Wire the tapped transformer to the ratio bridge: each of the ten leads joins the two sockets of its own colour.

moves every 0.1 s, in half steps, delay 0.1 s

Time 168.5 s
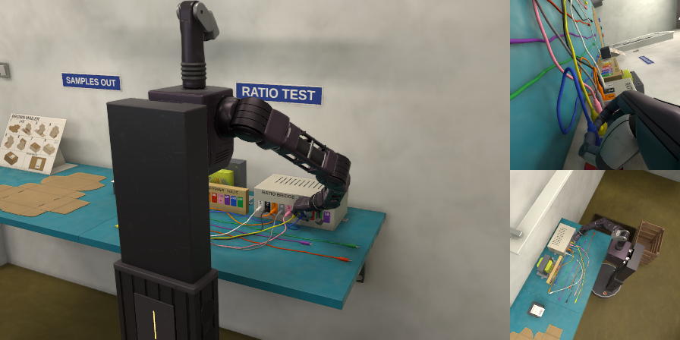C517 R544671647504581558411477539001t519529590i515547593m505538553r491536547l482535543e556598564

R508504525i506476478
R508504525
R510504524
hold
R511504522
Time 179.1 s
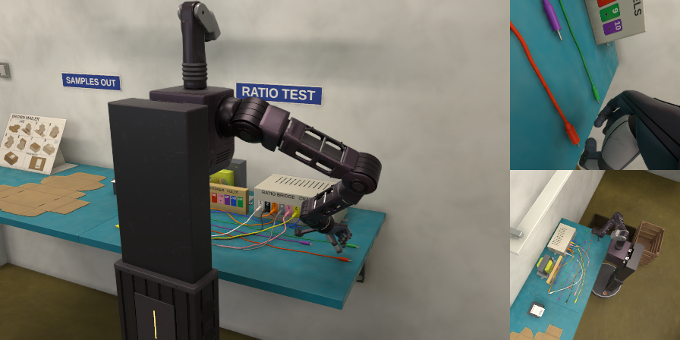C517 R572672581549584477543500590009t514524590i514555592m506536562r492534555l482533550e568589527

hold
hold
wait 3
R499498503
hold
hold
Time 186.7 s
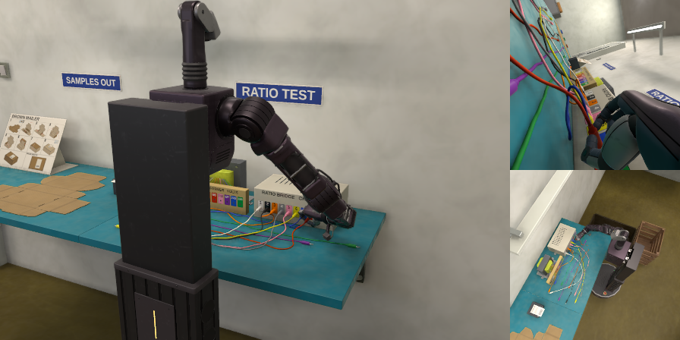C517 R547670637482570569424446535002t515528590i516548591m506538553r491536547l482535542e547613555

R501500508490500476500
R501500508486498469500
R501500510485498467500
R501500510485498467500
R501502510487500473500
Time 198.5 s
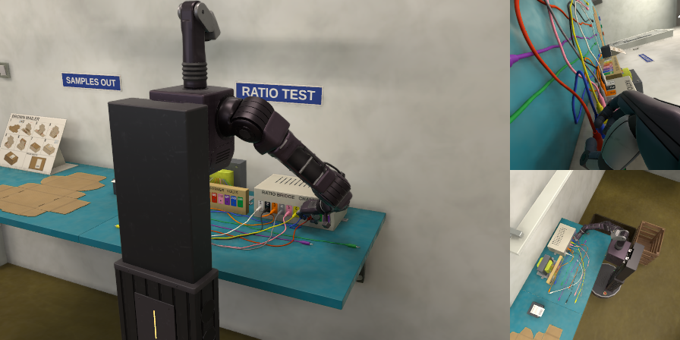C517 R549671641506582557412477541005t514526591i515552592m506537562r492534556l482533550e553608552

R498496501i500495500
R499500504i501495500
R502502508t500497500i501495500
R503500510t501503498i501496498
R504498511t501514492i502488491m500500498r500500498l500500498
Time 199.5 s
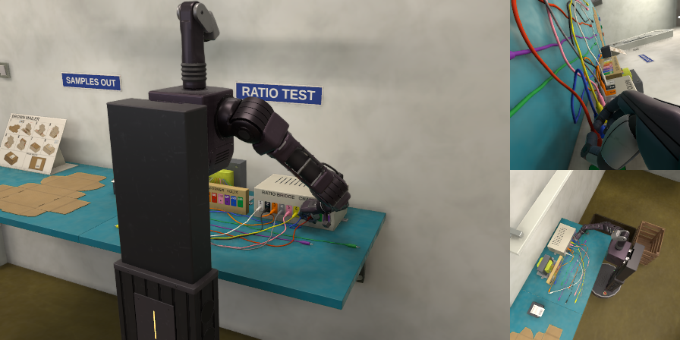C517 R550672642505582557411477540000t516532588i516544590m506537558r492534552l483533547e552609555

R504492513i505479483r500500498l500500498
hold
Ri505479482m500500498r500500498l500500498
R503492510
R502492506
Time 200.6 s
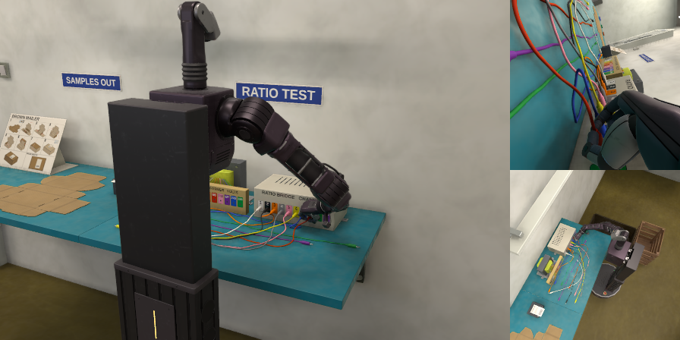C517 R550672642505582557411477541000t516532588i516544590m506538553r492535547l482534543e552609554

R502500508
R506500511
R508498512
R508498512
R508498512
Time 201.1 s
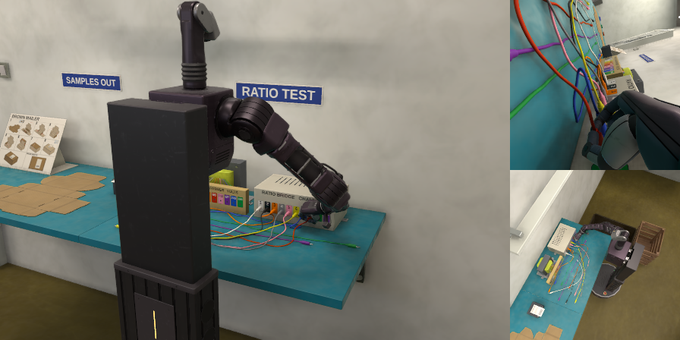C517 R550672642505582557411477540000t516532588i516544590m506538553r491535547l482535543e552609555

R506498513
R504498513
Rt502522485i505480483r500501500
R505492509
R502492508
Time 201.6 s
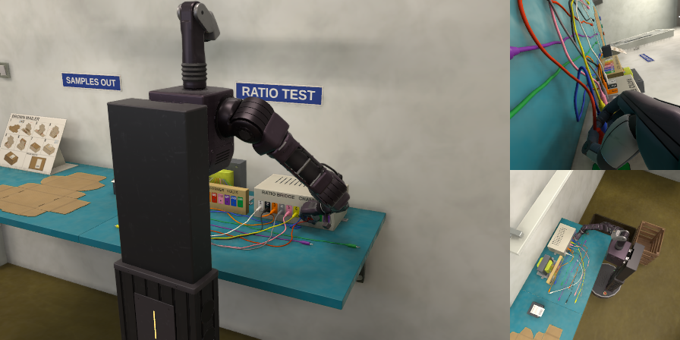C517 R550673642505582557411477541000t517534588i517542590m506538553r491536547l482535543e551609555

R501494504
hold
Ri505479482
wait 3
Rt501516490i504486488m500499502r500500501l500500501
Rt498502499i500500498m500500505r500498505l500499503
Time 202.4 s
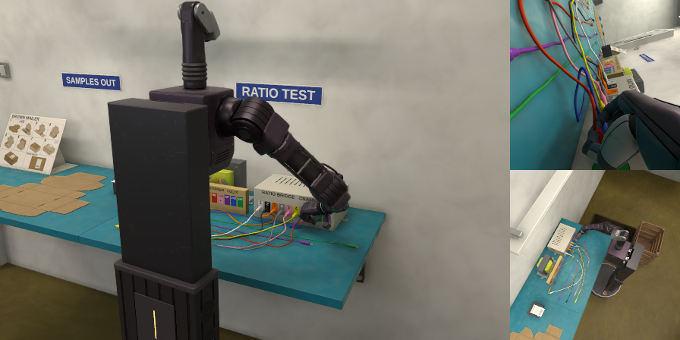C517 R550673642506582557411477541000t517534588i516542590m506537553r491536547l482535543e552609554

Rt497492502i498511501m499499508l500499504
Rt497490503i498513502r500499506l501498505
Rt497489503i498513502m500500504
Rt499495501i498511502m500500502r500499502
Rt500499500i498510502r500500501l500500501
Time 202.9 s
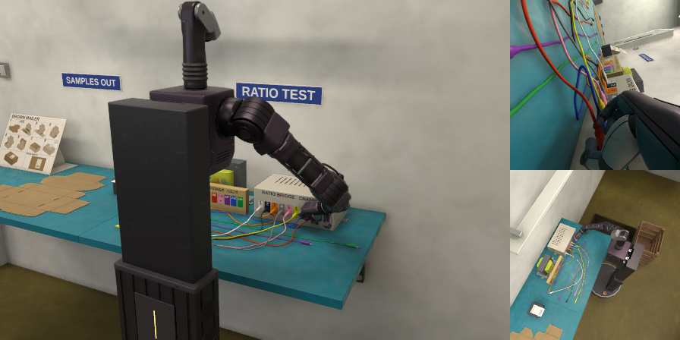C517 R551672642506582557412477541009t514523591i515552590m505537562r491534555l482533549e552609554

Rr500500501l500500501
Rt501501500
R497500503
R493500498i499502502
R491498492
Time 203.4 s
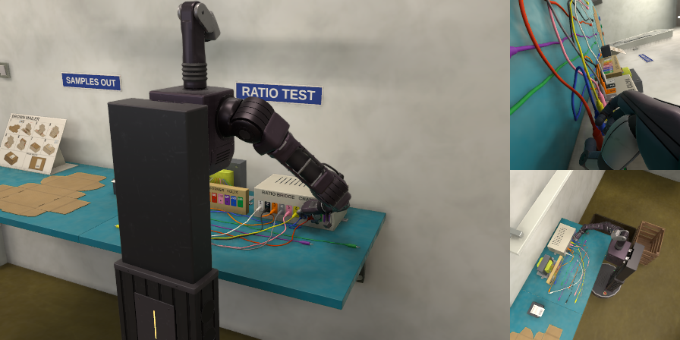C517 R550672642505582558412477541010t515524591i514558592m505536562r491534555l482533550e552609554

R491498492i500500501
hold
Ri500498500
Ri500498500
Ri501497500
Ri501498499
Ri500498499
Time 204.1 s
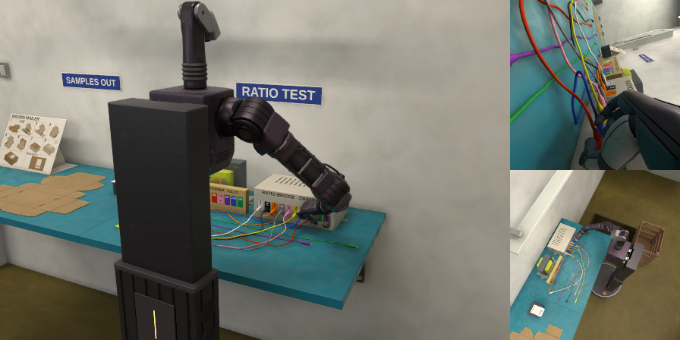C517 R549672641506582557412477541009t515524591i515555592m505536562r491534555l482533550e553609552

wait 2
R498496501t500504500i501495500
R497494503
R497494505i501495500
R499496504i501495500
R500498506t499497500i500495500
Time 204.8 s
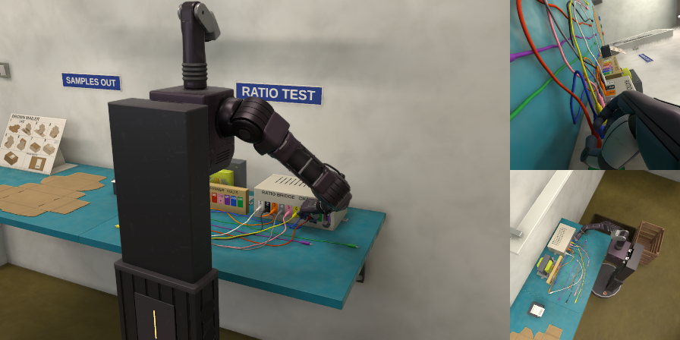C517 R550671641506582557412477541002t515528591i516550592m505536562r491534555l482533550e553608553

R502498508i500495500
R503500510t500500499i500498499
R508498510t501510495i501493495m500500499r500500499l500500499
R507500508t502518490i503487490m500500497r500500497l500500498
Rt503524485i505480484l501500498
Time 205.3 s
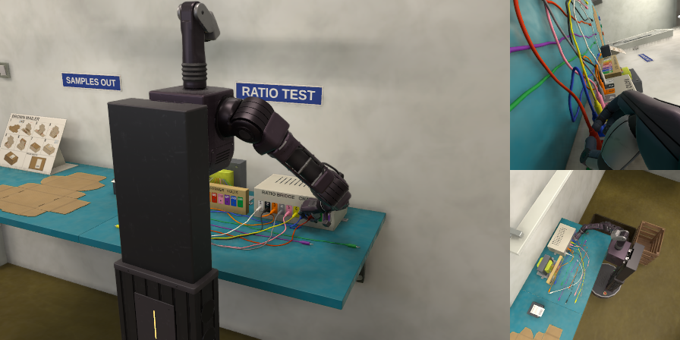C517 R550671643505582557412477541002t516527590i515547592m505536562r491534555l482533550e552608555

R502500506t503526483i506478480m500500497l501500498
R500498506m500500497r500500498l501501498
Ri506477480r500500498
R502498506m500500497r500500498l500500498
R501498502
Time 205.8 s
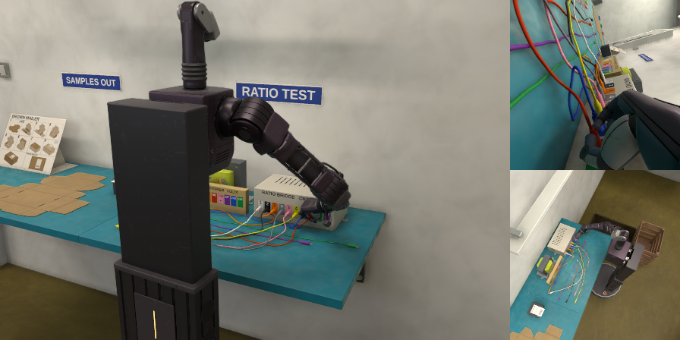C517 R550671643505582557412477541000t517529590i516547592m505537557r492534551l483534546e552608555

R499498498t501524482m500500498r500500498l500500498
hold
R497498499m500501498r500501498l500501498
Rt500520486i505480483r500501498
Rt499516489i504482487m500501498
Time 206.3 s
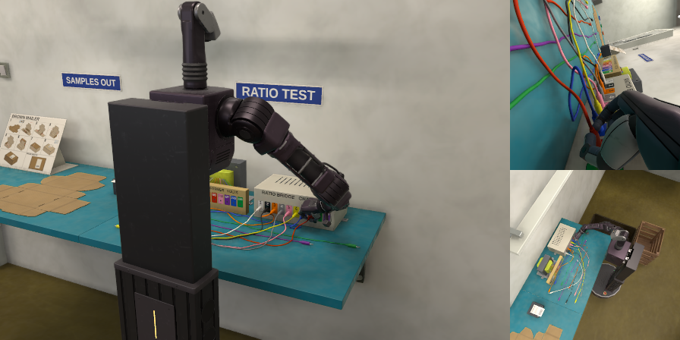C517 R550671643506582557412477541000t517529591i515547592m505537554r492534549l482534544e552608554

Rt498512493i503486491m500501498r500501498l500501499
Rt497510494i502487492
Rt498508496i502491494m501500500r500501500
Rt500503499i500497498m500500501r500500501
Rt501499500i499502500r500499501l500499501
Rt501497500i499504500
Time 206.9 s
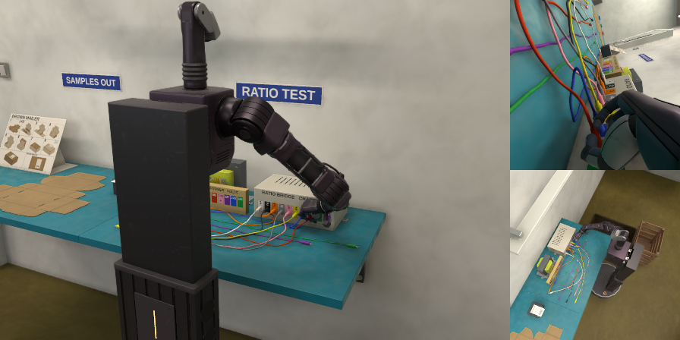C517 R550671642506582557412477541001t516528590i516547592m505538552r492535547l482535543e552609554

Rt501495500i499506500
Rt499493501i499509500m500499504r500500502l501499502
Rt498495500i499506500m500498506r500499505l501499505
R497500499t498500500m500498506
Rm500500505r500500502l500500502
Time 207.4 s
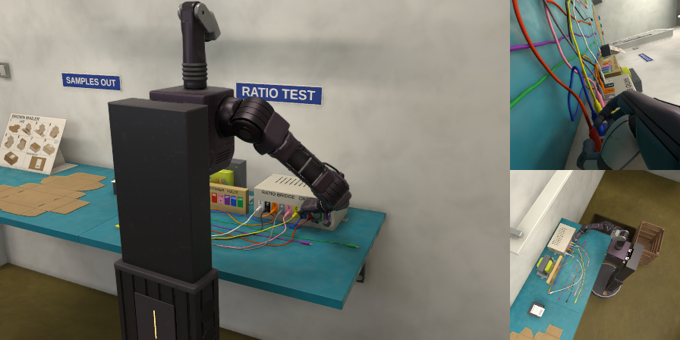C517 R550671642506582557412477541011t515522591i515555592m505536558r492534552l482533547e553608554

Rm500500504r500500502l500500501e509488503
Ri500499500l500500501e520476508
Re523468512
Rr500500502l500500501e521468514
Rl500500501e519468515
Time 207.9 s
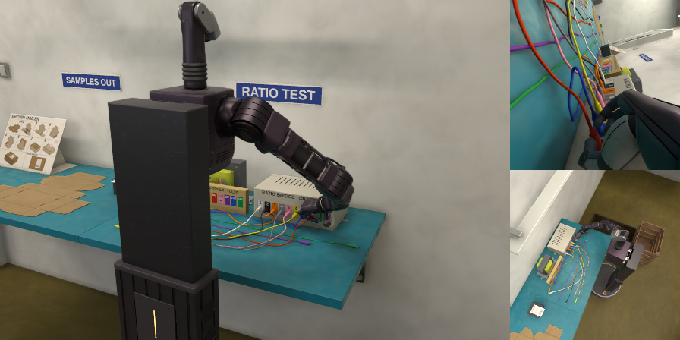C517 R550671642506582557412477541009t515524591i515555592m505536562r492534554l482533549e556603556

Re518470517
Re514470518
Re512472519
Re509472520
Re507474521
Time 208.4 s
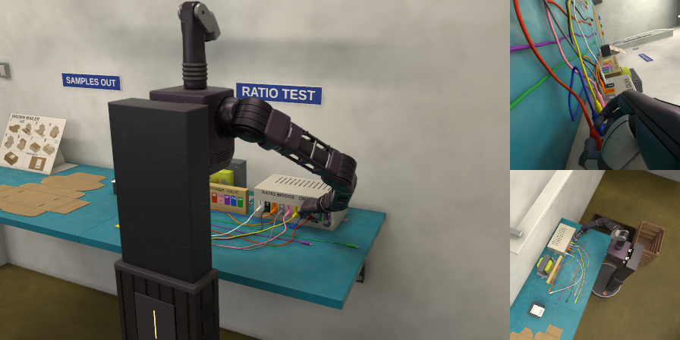C517 R550671642506582557412478541009t515524591i515555592m505536562r492534555l482533550e560596561

Re506474523
Re506474523
R495488497
R493472492
R498456482498508501500
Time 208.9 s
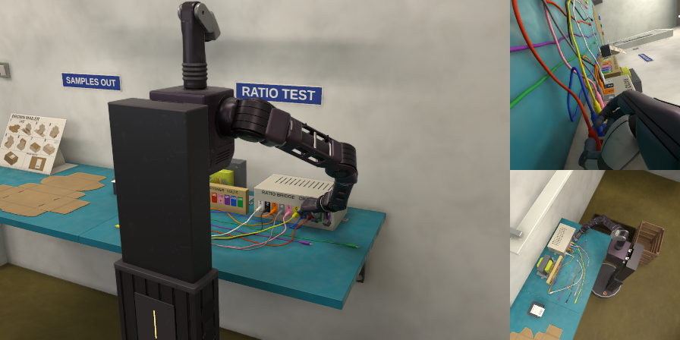C517 R550669642506582557412478541009t515524591i515555592m505536562r492534555l482533550e562590563

R503446472496518499500
R512452467492528501500
R521466466490534501500
R526480470490538501500
R526486470490540501500
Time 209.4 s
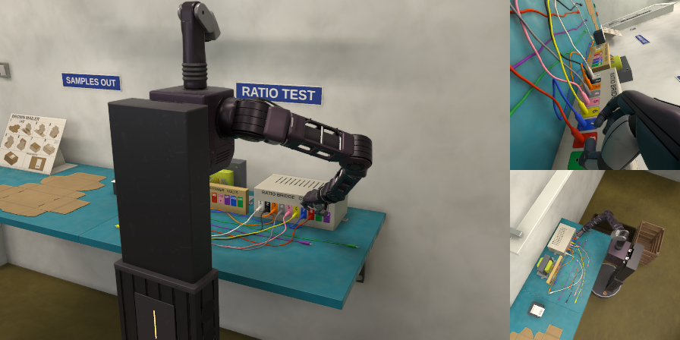C517 R554660634518585549424481561009t515524591i515555592m505536562r492534555l482533550e570582551

R526488470490540501500
R527490468490540501500
R528492470492540501500
R526494470493540498500
R526496470493540498500
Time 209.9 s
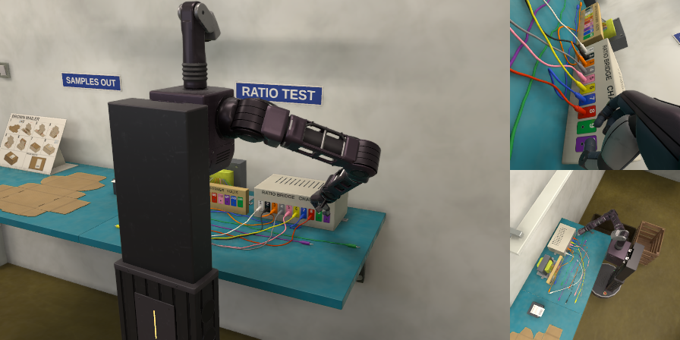C517 R562658627531589534449486585009t515524591i515555592m505536562r492534555l482533550e570584539

R528498470495540497500e488528456
R529498472495540497500
R529500472495542497500
R529502472494542496500
R529508472494542496500
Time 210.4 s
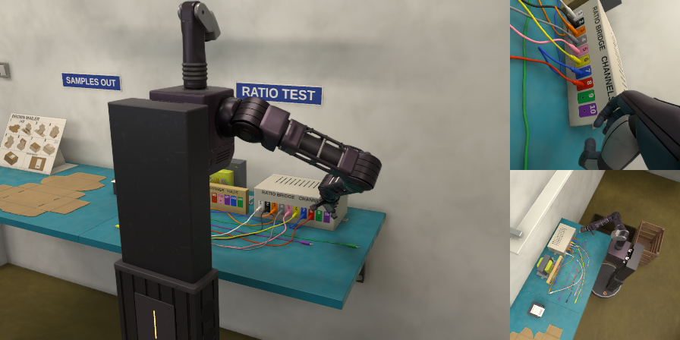C517 R570658619542589517480491598009t515524591i515555592m505536562r492534555l482533550e568590531

R527512472494540496500
R527516472494540496500
R529522472494540494500
R527530472494540494500
R527536474493540492500
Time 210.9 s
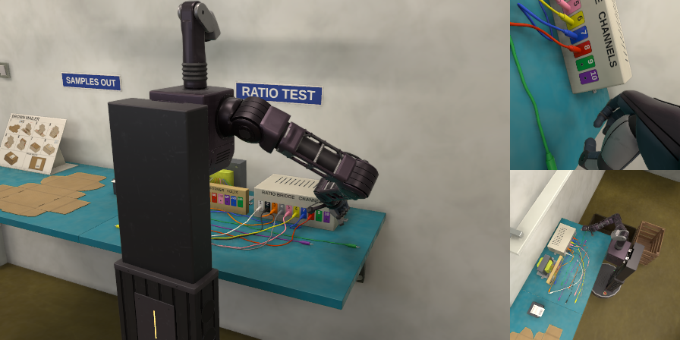C517 R577663611548588497514496599009t515524591i515555592m505536562r492534555l482533550e565595530

R527542474491540490500
R526540477491536490500
R521536481493530492500
R511524488496518495500
hold
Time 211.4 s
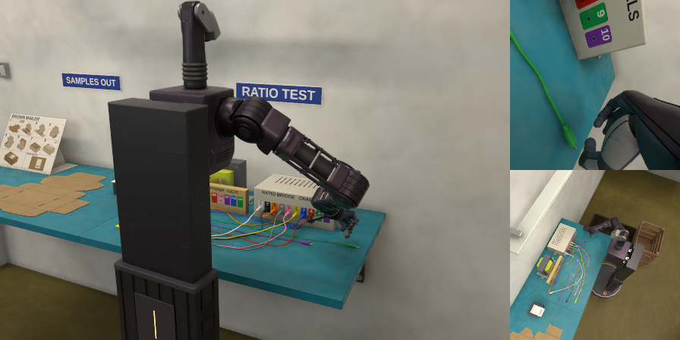C517 R583672606550584479540500592009t515524591i515555592m505536562r492534555l482533550e561602534

R499502498
hold
hold
R498512501500502500500
R499528503
R497538503
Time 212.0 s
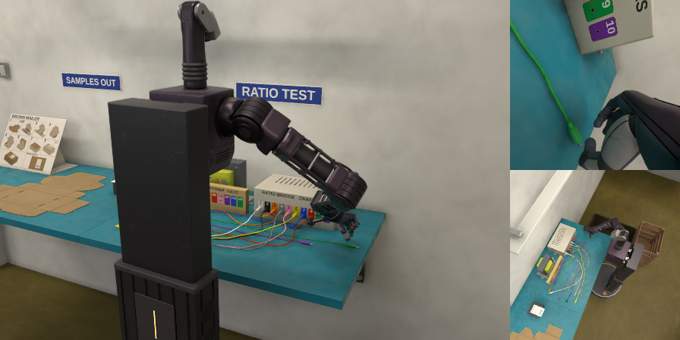C517 R583674605549584478541500591009t515524591i515555592m505536562r492534555l482533550e559604535

R498536501
R496532501
R497526499
R497516499
hold
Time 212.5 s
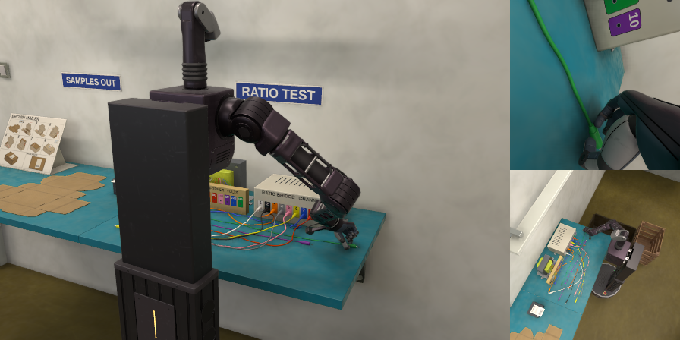C517 R583681606550584478541500591009t515524590i515555592m505536562r492534555l482533550e556607537

hold
Rt500505500i501495500
hold
hold
Ri501495500
R497506497i501495500
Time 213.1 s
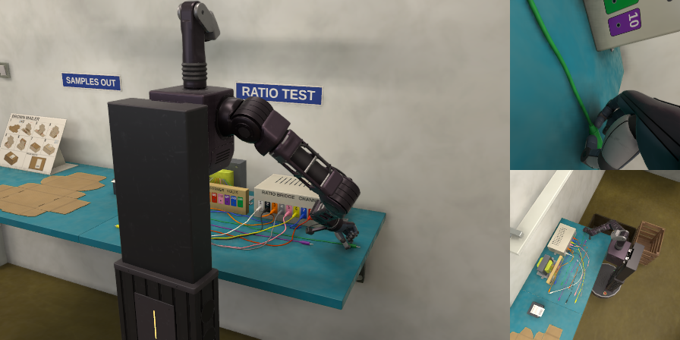C517 R583681606550584478541499591004t515528590i515553592m505536562r492534555l482533550e556607537

Rt500501500
Rt500496500i501494500
hold
hold
Rt500503499i500497498
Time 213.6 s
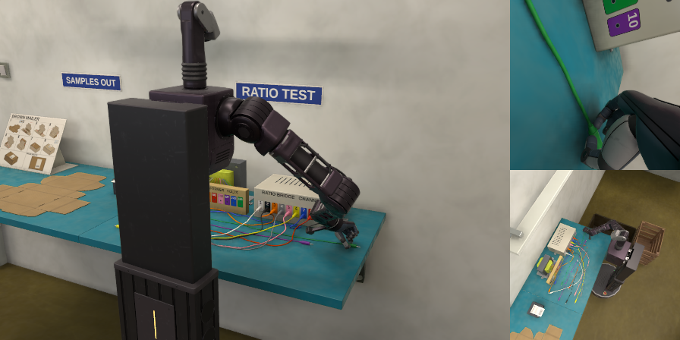C517 R583681606550584479541499591005t515526590i515551593m505536562r492534555l482533550e556607537

Rt500508497i501493495m500500498r500500498l500500499
Rt501512495i502489493m500500497l501500498
Rt501510496r500500497
Rm500500497l501500498
Rr500500498l500500498
